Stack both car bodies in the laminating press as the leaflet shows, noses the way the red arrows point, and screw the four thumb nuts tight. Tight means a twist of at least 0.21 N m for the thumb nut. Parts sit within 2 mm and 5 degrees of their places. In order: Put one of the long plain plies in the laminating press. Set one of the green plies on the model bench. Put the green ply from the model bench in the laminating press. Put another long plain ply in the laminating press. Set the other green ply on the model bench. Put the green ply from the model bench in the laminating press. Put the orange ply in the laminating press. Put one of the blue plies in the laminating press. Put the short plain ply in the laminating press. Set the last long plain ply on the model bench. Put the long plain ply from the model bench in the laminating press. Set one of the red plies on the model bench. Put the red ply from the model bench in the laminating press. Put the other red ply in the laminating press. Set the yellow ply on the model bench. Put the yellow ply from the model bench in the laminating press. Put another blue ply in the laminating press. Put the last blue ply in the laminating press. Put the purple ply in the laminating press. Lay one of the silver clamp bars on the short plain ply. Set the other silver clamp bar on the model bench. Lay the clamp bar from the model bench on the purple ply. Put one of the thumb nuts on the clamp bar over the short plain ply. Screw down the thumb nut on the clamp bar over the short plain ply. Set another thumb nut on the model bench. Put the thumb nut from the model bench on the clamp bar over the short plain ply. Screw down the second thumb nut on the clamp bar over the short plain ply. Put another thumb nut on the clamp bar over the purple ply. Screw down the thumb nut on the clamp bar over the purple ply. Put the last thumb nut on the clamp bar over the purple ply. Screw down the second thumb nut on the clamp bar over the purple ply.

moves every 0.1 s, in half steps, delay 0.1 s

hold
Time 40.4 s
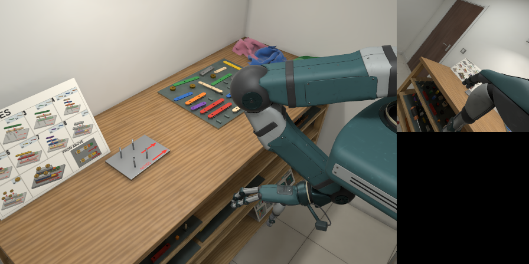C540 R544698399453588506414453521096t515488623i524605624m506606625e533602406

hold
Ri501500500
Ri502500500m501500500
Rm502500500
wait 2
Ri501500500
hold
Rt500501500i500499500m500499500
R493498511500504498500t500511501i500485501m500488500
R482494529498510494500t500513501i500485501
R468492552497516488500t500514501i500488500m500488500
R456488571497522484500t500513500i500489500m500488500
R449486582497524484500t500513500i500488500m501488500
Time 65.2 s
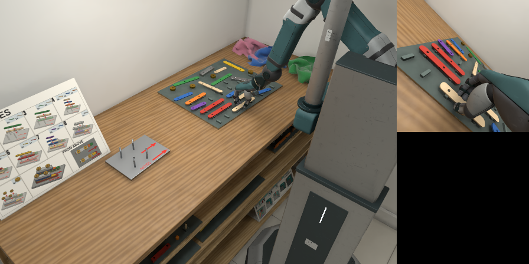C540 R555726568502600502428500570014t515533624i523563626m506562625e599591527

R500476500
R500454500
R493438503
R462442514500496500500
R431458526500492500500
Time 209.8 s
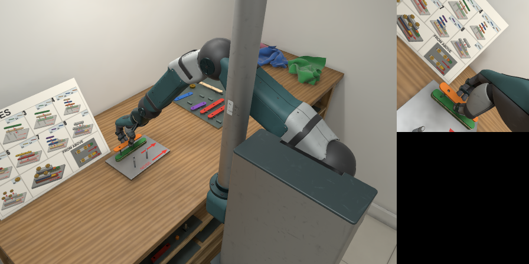C540 R442715490498600502422497563014t515532624i524561625m506561626e516600435

hold
hold
R500504500
R502510500
R502512500
R500510500
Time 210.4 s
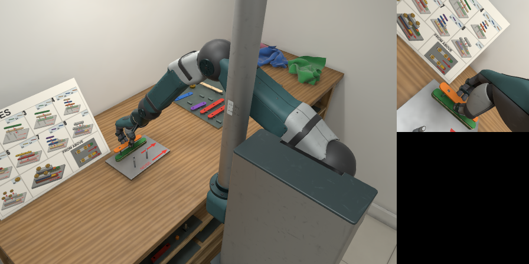C540 R442717490498600502422497563014t515532624i524561625m506561626e515602435

R500508500
R500508500
R500506500
hold
hold
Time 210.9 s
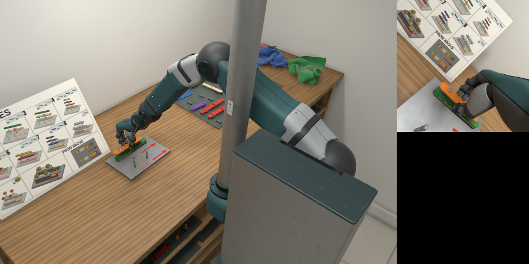C540 R442719490498600502422497563014t515532624i524561625m506561626e515603435

hold
R502508500
R502514500
R500516500
R500514500
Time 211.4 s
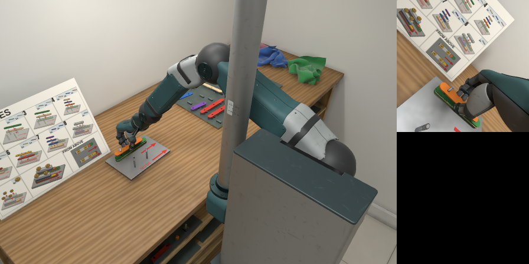C540 R442721490498600502422497563014t515532624i524561625m506561626e514605436

R500510500
R500506500
hold
hold
hold
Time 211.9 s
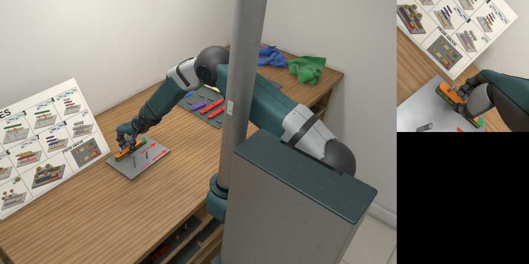C540 R442723490498600502422497562014t515532624i524561625m506561626e514606436

Rt501510497i499495498m500495498
Rt500499500i500499500m500499500
Rt500498500i500502500m500502500
Ri500502500m500502500
Ri500502500m500502500
hold
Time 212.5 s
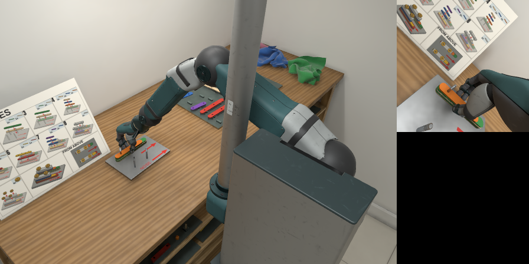C540 R442723490498600502422497563019t515529624i524563625m506563626e514606436

hold
hold
R500490498
R502470498
R502446502m500501500
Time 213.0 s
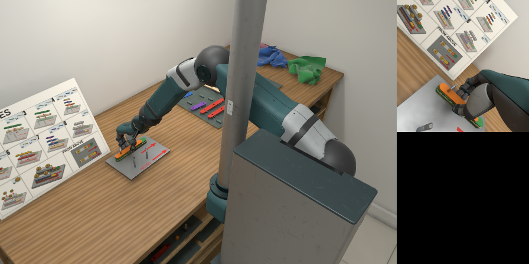C540 R442722490498600502422497563020t515529624i524564625m506564626e514605436

R502428511500502500500
R507438534500506500500
R513464567500510500500
R517488592500514500500m500500499
R520498601500514500500
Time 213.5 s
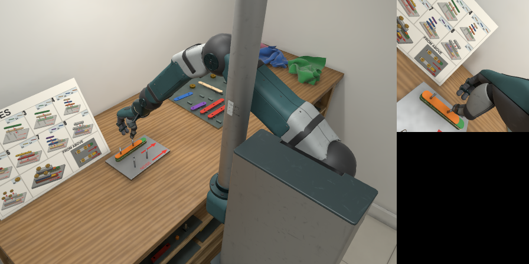C540 R444708499498600503425497566020t515529624i524564625m506565626e519600438

R520500603500514500500
R522502603500514500500
R522502603500514500500
R522502603500514500500
R520502601502512500500
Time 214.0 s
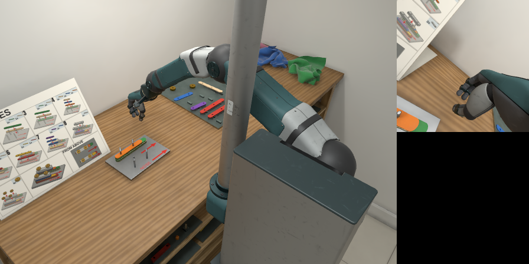C540 R449709523499600502434498575020t515529624i524564625m506565625e522611447

R521502597502510500500
R519502584502510500500
R513500567502508502500
R509498544
R505498519502502500500
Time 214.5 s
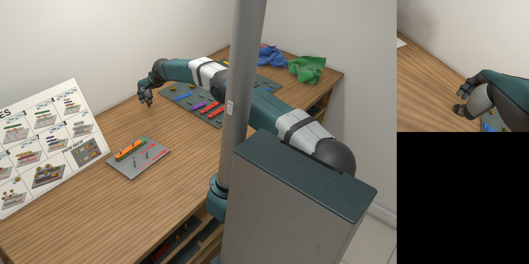C540 R454709547499600502441498581020t515529624i524564625m506565625e526639455

R503498507
hold
hold
hold
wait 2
B507500500
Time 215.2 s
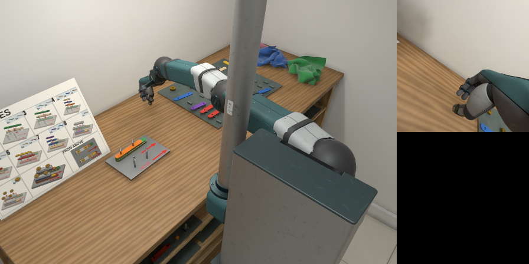C540 R455709548499600502442497581020t515529624i524564625m506565625e526640455

B520500502
B534500504
B546500505
B555500506
B561501507
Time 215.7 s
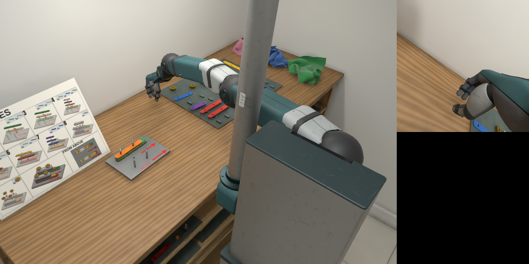C540 R464709559499600502441497581020t515529624i524564625m506565625e538640469

B564501508
B563501506
B558500505
B550500504
B540500504
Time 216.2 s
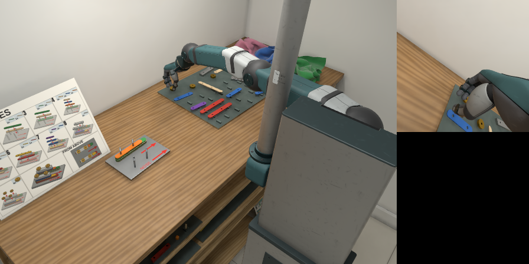C540 R479709578499600502439497579020t515529624i524564625m506565625e553640487

B527500503
B512500501
hold
hold
hold
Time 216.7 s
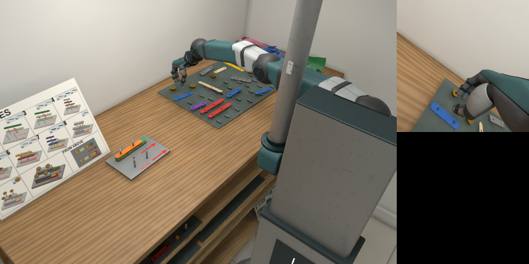C540 R486709586499600502438497579020t515529624i524564625m506565625e560640496

hold
hold
hold
hold
hold
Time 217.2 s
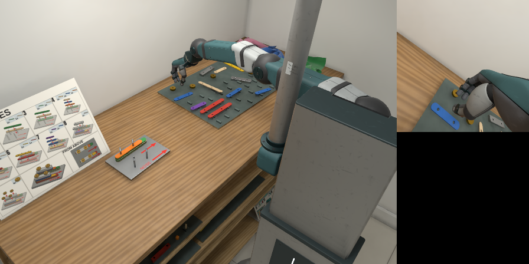C540 R486709586499600502438497579020t515529624i524564625m506565625e560640496

R510520500
R518542500500500498500
R522558500502500498500
R520560502
R512552500
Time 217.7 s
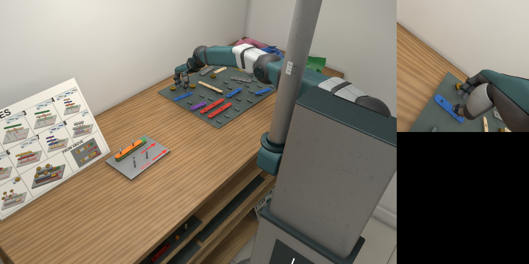C540 R490720586500600503438497579020t515529624i524564625m506565625e561642497

R506540499
R502522498
R500508500
R500500500
hold
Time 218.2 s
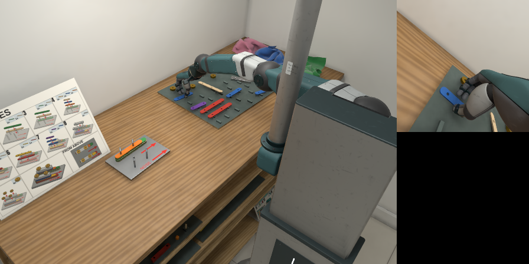C540 R490725586500600503439497579020t515529624i524564625m506565625e562647497

hold
hold
R500502500
R500504500
R500506500
R500506500
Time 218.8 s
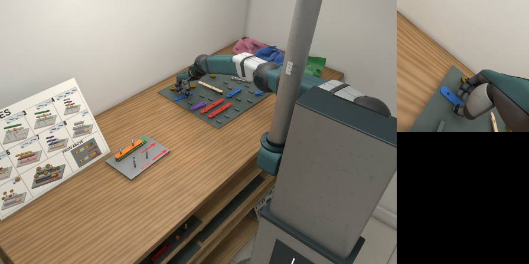C540 R490726586500600503439497579020t515529624i524564625m506565625e562649496

R500506500
hold
R500506500
R500500500
hold
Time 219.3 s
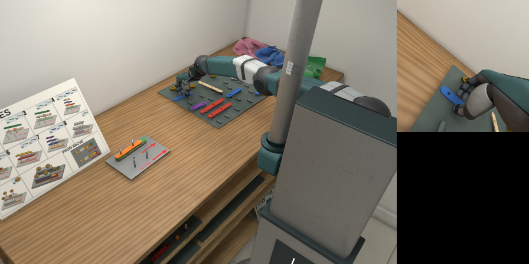C540 R490726587500600503439497579020t515529624i524564625m506565625e562651496

hold
hold
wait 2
Rt500504500i500495500m500496500
hold
Rt500504500i500494500m500496500
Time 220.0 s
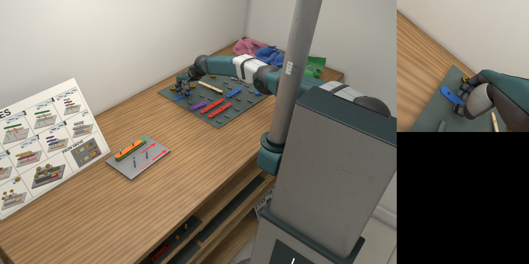C540 R490726586500600503438497579016t515531624i524562626m506563625e562650496

Rt500502500i500498500m500496500
R500504500t500499500i500500499m500496500
Rt500501500i500498499m500501500
R502508498t501505498i499496499m500500499
Rt501508498i499495499m500499499
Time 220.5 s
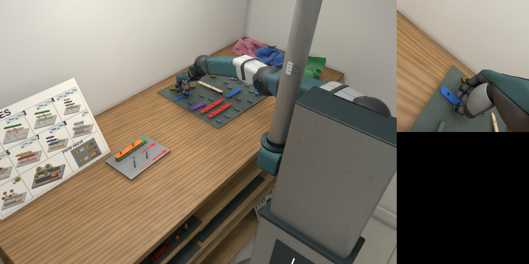C540 R490726587499600503439497579012t515532624i524559625m506560625e562651496

Rm500498499
Rt500505499
R502510498
Rt500504499i500497499m500498499
Rt501505498m500497499
R502510498498498498500t501506498i499496499
Rt501507498m499496499
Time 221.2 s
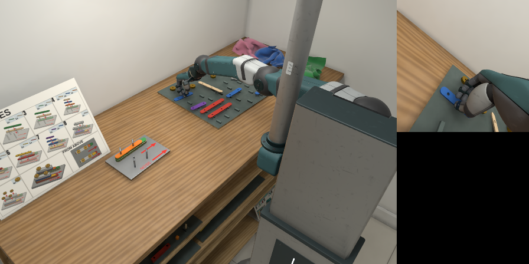C540 R490726587499600504439497579006t516537623i524556625m507559624e562652496

hold
R502510498
hold
hold
hold
